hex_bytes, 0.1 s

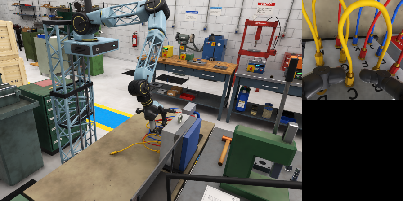R 93 576 950, 49 87 11, 38 -33 86, 21, tips 0 -23 158, 30 123 158, 0 21 160, -30 124 157. Base. Camera 746, 2 40 92, 100 -5 0

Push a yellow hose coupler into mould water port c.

7FC8097E3800800800DA38008127F7800800800800800800800800800800800800
